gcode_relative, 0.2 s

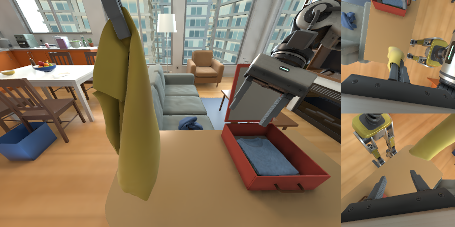R 375 -188 376, -29 47 -84, 50 82 29, 65. L 382 81 543, 0 -26 -97, -100 0 1, 3. Base. Head 0 34. Camera 128 0 543, 83 0 -56, 0 -100 0

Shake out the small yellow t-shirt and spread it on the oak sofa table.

T1 G91 G1 X-0.1 Y-0.4 Z2.8 A4.3 B4.6 C-4.3 S65.4
T2 G91 G1 X0.0 Y0.0 Z0.0 A0.0 B0.0 C0.0 S0.0
